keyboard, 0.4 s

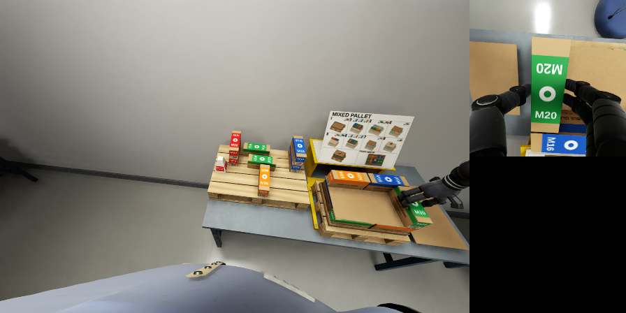R 827 733 329, 1 100 0, -99 1 13, 54, tips 0 -39 177, 15 37 178, -15 37 178. Base. Camera 995, 0 76 65, 100 1 0

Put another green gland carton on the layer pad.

> a7 r37 w4 z19 thumb 0 -13 0 index 0 14 0 middle 0 15 0
